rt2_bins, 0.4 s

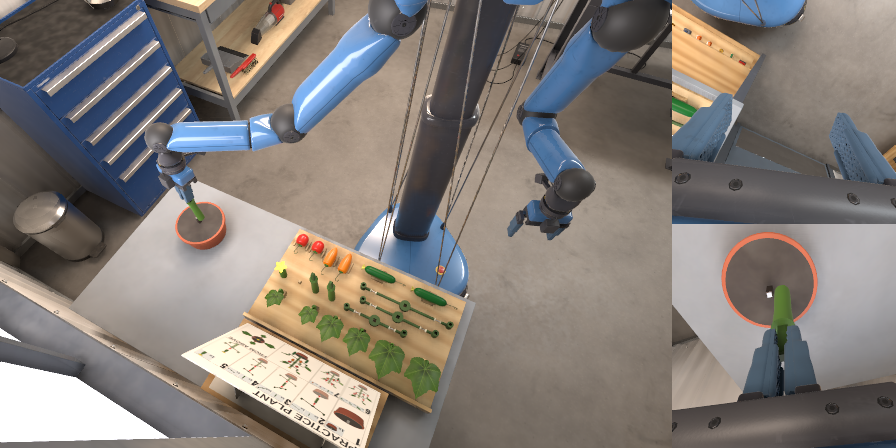R 252 -771 242, 11 -5 -99, 48 88 1, 9. L 275 216 244, 0 0 -100, 0 100 0, 94. Base. Camera 813 -246 1158, -49 -7 -87, -11 99 -2

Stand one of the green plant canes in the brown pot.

0 125 114 126 126 129 128 254 128 128 128 128 128 128 0 128 128 128
